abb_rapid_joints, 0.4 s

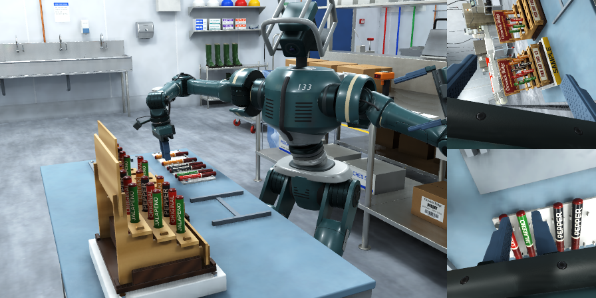R joints 82 96 -85 124 -85 91 57, 292 -408 89, -10 6 -99, -50 -87 0, 27. L joints 21 72 31 82 -44 109 -152, 345 445 366, 28 -90 -34, 14 39 -91, 110. Torso joints 360. Base. Camera 1508 763 567, -77 -58 -26, -59 80 -2
T_ROB_R: MoveAbsJ [81.8,96.4,-84.6,123.5,-85.2,90.5,57.1], vmax, fine, tool0;
T_ROB_R: g_MoveTo 26.9;
T_ROB_L: MoveAbsJ [20.6,71.6,31.4,82.3,-43.7,109.3,-151.7], vmax, fine, tool0;
T_ROB_L: g_MoveTo 110.0;
Set_torso [359.9];
Set_base [0.0,0.0,0.0];

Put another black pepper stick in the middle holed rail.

T_ROB_R: MoveAbsJ [82.0,101.5,-93.6,112.8,-77.4,96.8,41.2], vmax, fine, tool0;
T_ROB_L: MoveAbsJ [20.7,71.7,31.2,82.2,-43.6,109.2,-151.8], vmax, fine, tool0;
Set_base [0.2,0.0,0.0];
